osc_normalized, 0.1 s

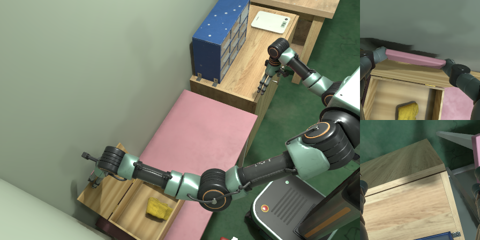R 476 -199 129, 0 0 -100, 0 100 0, 126, tips 0 -75 146, 12 74 147, -12 74 147. L 623 690 328, 54 17 -82, 40 -92 7, 76, tips 0 35 145, 12 -45 148, -12 -70 148. Base. Camera 56 678 1246, 45 -31 -84, -69 -71 -11

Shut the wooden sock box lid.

[0.000, 0.000, 0.000, 0.000, 0.000, 0.000, -1.00, 0.000, 0.000, 0.000, 0.000, 0.000, 0.000, 0.000, 0.000, 0.000, -0.111, -0.033, 0.012, -0.028, 0.094, -0.001, 0.04, 0.000, 0.000, 0.000, 0.000, 0.000, 0.000, 0.000, 0.000, 0.000, 0.000, 0.000, 0.000]
